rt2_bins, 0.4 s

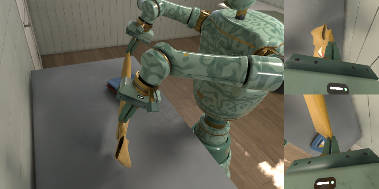R 486 -118 1192, 41 -11 -90, 87 -24 43, 5. L 606 298 1191, 41 -11 -91, 87 -24 42, 3. Base. Camera 710 767 1641, -25 -76 -60, -96 28 5

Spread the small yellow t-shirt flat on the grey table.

0 126 116 128 128 128 122 240 136 114 128 128 127 122 255 127 127 135
